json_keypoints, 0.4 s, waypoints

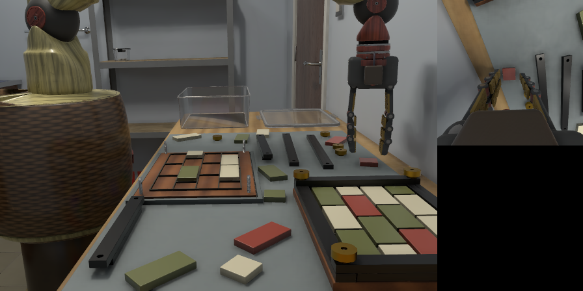R 669 -426 60, 1 0 -100, -85 53 -1, 48. Camera 140 -1132 268, 26 93 -24, 96 -28 -3
{"arm": {"points": [667.9, -425.5, 180.0, 697.7, -443.8, 60.3, 640.2, -407.6, 59.7]}}

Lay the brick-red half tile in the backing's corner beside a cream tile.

{"arm": {"points": [670.1, -428.8, 158.4, 699.9, -446.7, 38.6, 642.1, -411.0, 38.1]}}
